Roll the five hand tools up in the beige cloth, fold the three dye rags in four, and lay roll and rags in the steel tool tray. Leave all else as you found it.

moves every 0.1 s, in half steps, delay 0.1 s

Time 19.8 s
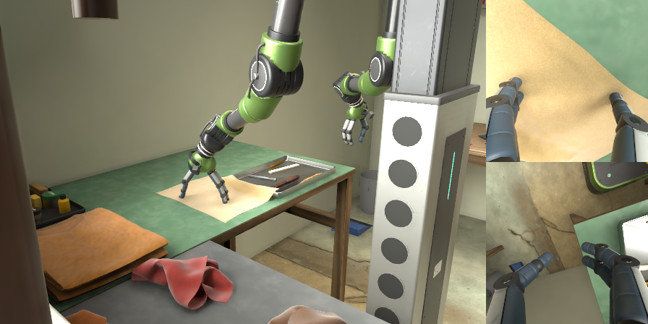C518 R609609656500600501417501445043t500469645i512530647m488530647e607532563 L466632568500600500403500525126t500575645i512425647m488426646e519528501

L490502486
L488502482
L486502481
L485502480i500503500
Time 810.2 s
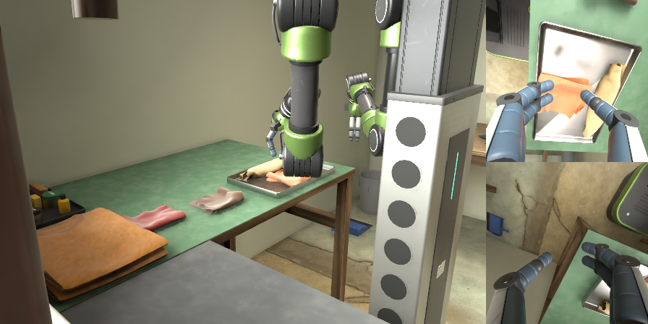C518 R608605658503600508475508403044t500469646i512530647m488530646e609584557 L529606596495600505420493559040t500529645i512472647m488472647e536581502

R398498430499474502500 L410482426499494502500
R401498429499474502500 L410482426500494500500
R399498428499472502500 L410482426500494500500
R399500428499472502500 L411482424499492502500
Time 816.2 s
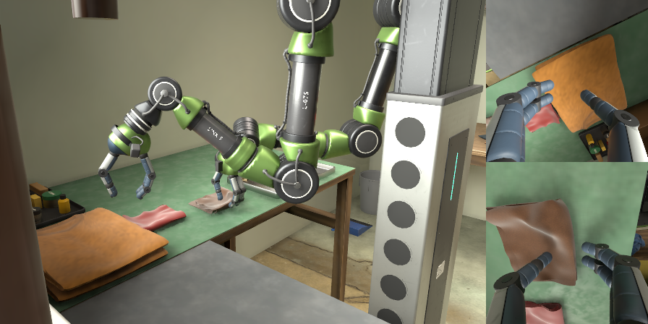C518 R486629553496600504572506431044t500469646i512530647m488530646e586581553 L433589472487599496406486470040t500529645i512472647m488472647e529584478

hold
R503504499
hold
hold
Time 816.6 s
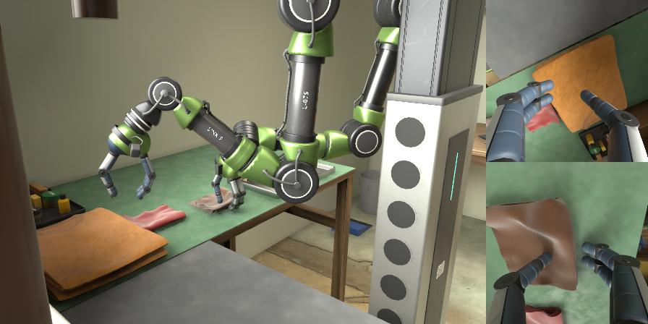C518 R486631553496600504572506431044t500469646i512530647m488530646e586581553 L433589472487599496406486470040t500529645i512472647m488472647e529584478

hold
R501498503498502499500t500505500i500496500m500496500
R498498503i500495500m500495500
R497498505t500506500i500495500
R497500505t500506500i500495500m500495500
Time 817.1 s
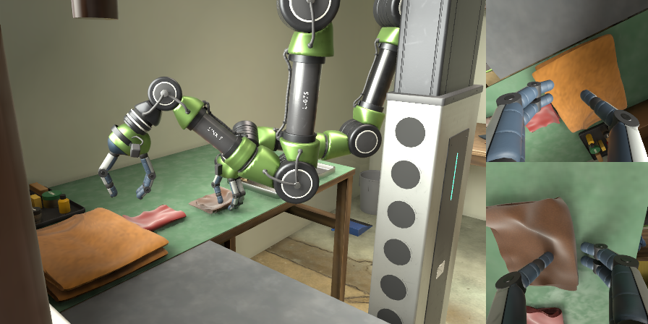C518 R485631553496600503571505430038t500472646i512528647m488527646e585581553 L433589472487599496406486470040t500529645i512472647m488472647e529584478

R497498505502500501500t500506500i500495500m500496500
R497498505t500506500i500495500m500496500
R497498505500500500500t500506500i500495500m500496500
R495498507497500498500t500506500i500495500m500496500
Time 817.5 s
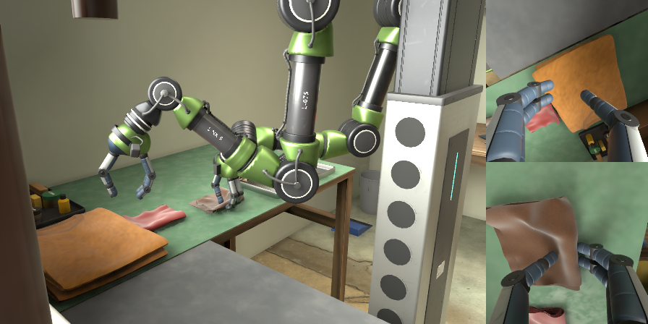C518 R484631554496600504571505430026t500478646i512522647m488522646e584580553 L433589472487599496406486470040t500529645i512472647m488472647e529584478

R495498507496500495500t500506500i500495500m500496500
R495498507495500494500t500506500i500495500m500495500
R495498507495500494500t500506500i500494500m500495500
R497498508493500493500t500506500i500494500m500495500
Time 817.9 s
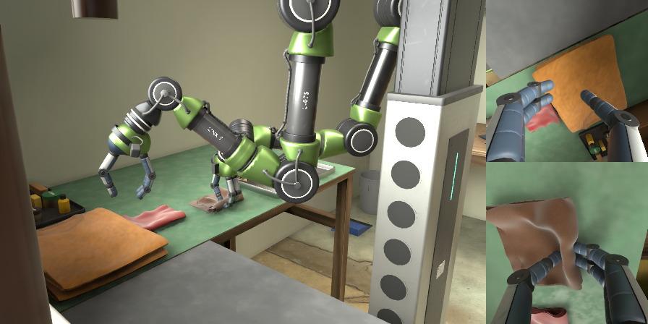C518 R483631555498600502571502430016t500485646i512518647m488518647e582580554 L433589472487599496406486470040t500529645i512472647m488472647e529584478

R497498508t500507499i500494499m500495500
R497498508t500507499i500494500m500494500
R497500505500500500500t500507500i500494500m500494500
R498500503502500504500t500506500i500494500m500494500
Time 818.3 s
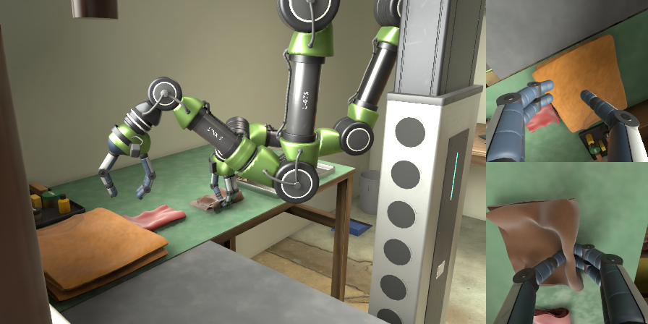C518 R482630556501600499571498430004t500491646i512512647m488513647e580579554 L433589472487599496406486470040t500529645i512472647m488472647e529584478

Rt500507499i500493499m500494499
Rt500503499i500494499m500492499
Rt500506498i500495498m500496499
Rt500512495i500490496m500491497
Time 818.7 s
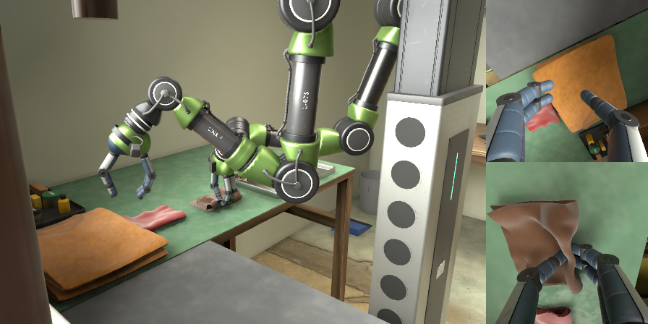C518 R482630556500600500571500430001t500493648i512510648m488511648e580579554 L433589472487599496406486470040t500529645i512472647m488472647e529584478

Rt500519491i500485494m500487494
Rt500523488i500482492m500483492
Rt500522488
hold
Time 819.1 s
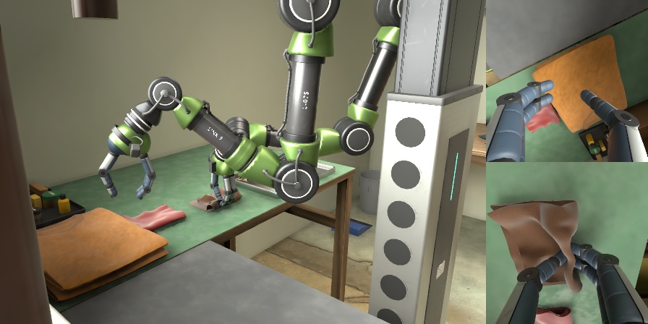C518 R482630557500600500571500430000t500493647i512510648m488510648e580579554 L433589472487599496406486470040t500529645i512472647m488472647e529584478

Rm500484493
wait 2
R503494499503500502500
R502486501505500503500
R503472502510500510500
R502458504514500515500
R504448505516500519500
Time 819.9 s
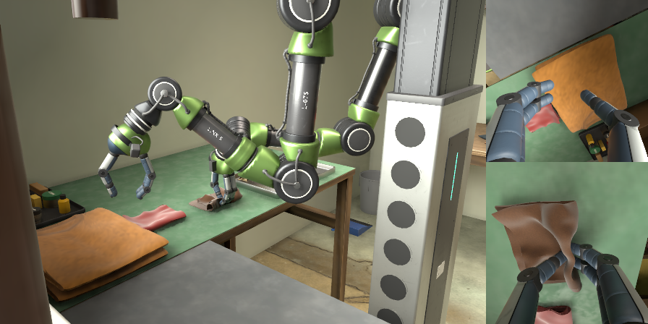C518 R482629557498600502571503430000t500493647i512510648m488510648e581580554 L433589472487599496406486470040t500529645i512472647m488472647e529584478

R505444506516500519500
R512444508516502516500
R514444512514506512500
R520446514510508510500
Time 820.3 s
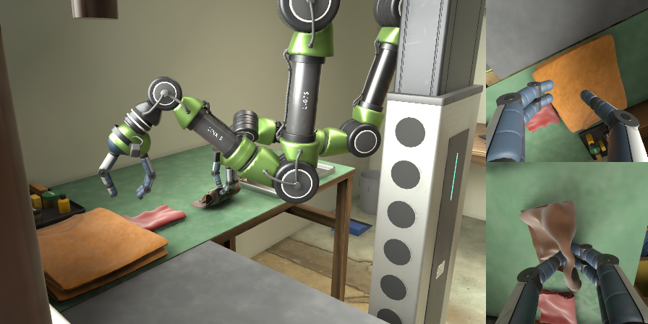C518 R482620558488599511570516431000t500493647i512510648m488510647e585581553 L433589472487599496406486470040t500529645i512472647m488472647e529584478

R520446514510508510500
R521446515510510510500
R523446516509510508500
R525448517510510507500
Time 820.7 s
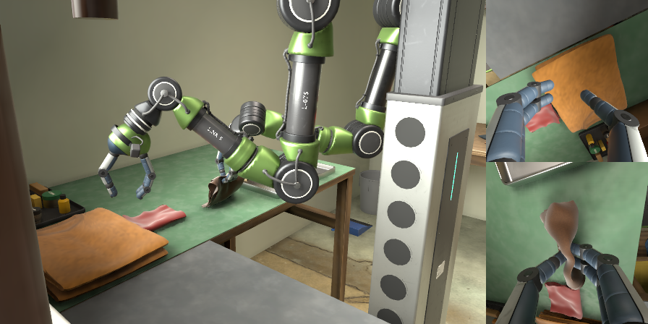C518 R485611560483597518566525429000t500493647i512510648m488510647e588581553 L433589472487599496406486470040t500529645i512472647m488472647e529584478

R527452521508512506500
R529458525507514505500
R534464528504518505500
R538468533502522504500
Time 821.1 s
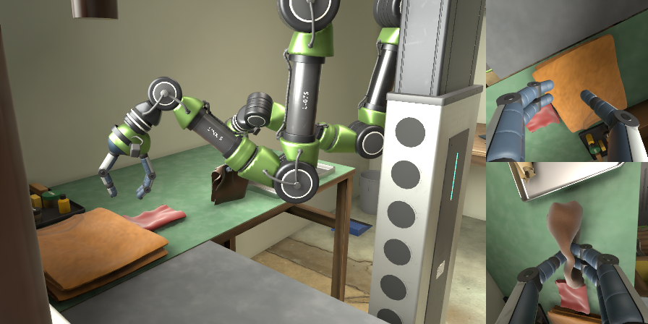C518 R489603564481595524560530426000t500493647i512510648m488510647e590582554 L433589472487599496406486470040t500529645i512472647m488472647e529584478

R539472534502522504500
R541472536501522503500
R541472536501522503500
R541472536501522503500
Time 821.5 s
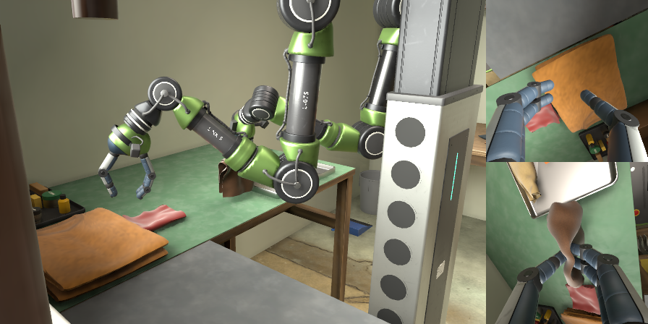C518 R495598569482595527550532420000t500493647i512510648m488510647e593582554 L433589472487599496406486470040t500529645i512472647m488472647e529584478

R541472536502522504500
R541474536502522501500
R541474536502524501500
R540480537502524501500
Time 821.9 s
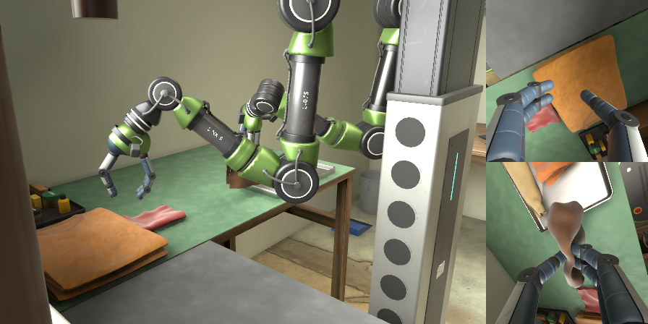C518 R501594575484594529539534414000t500493647i512510648m488510647e595583555 L433589472487599496406486470040t500529645i512472647m488472647e529584478

R540484537501524503500
R542490541501526503500
R542494541502526501500
R544498542502526501500
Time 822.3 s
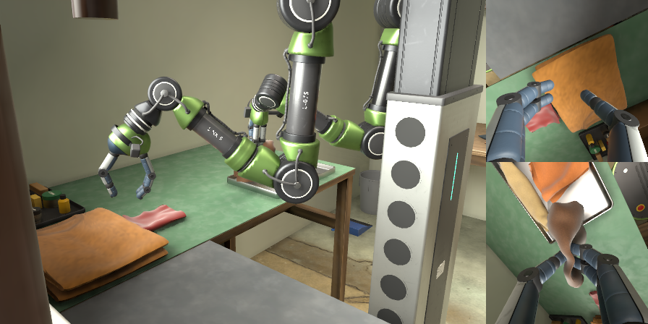C518 R508591581487594531526534410000t500493647i512510648m488510647e597583556 L433589472487599496406486470040t500529645i512472647m488472647e529584478

R542498541502526501500
R544498542500526500500
R542498541500526500500
R544498542500526500500
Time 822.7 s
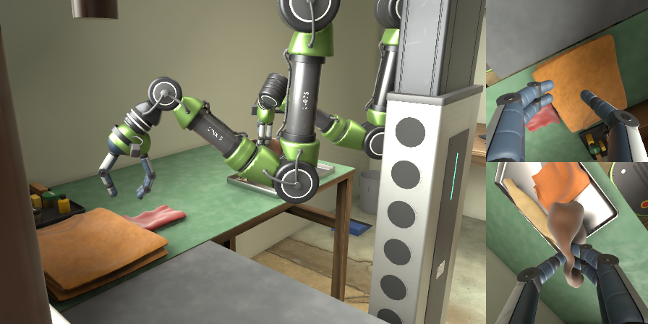C518 R514591588491594534513535407000t500494647i512510648m488510647e599583557 L433589472487599496406486470040t500529645i512472647m488472647e529584478

R542498541502526501500
R544498542502526501500
R544498542502526501500
R542498541499526502500
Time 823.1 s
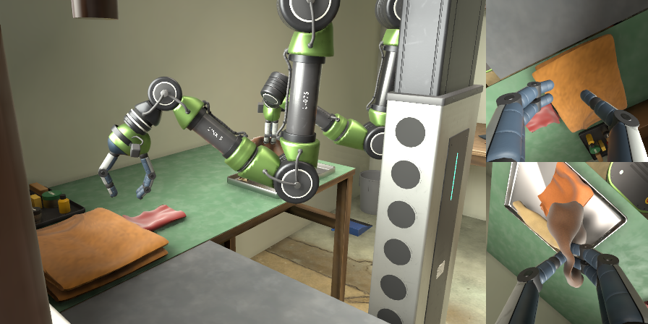C518 R521591595496594535499535406000t500494647i512510648m488510647e601583558 L433589472487599496406486470040t500529645i512472647m488472647e529584478

R542498541501528503500
R542498541502528501500
R544500542502526501500
R544500542500526500500
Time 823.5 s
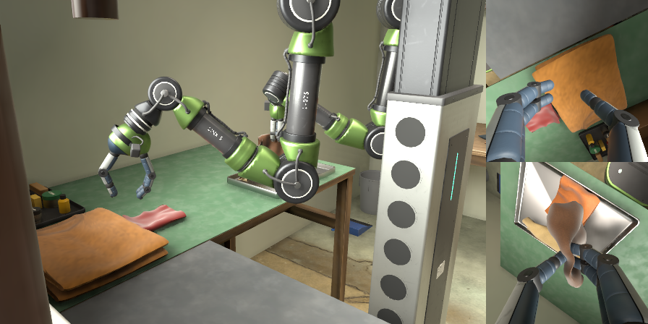C518 R528590602500594535484534408000t500494647i512510648m488510647e602584558 L433589472487599496406486470040t500529645i512472647m488472647e529584478

R544498542500526500500
R542498541500526500500
R542498541502526501500
R542500541502524501500
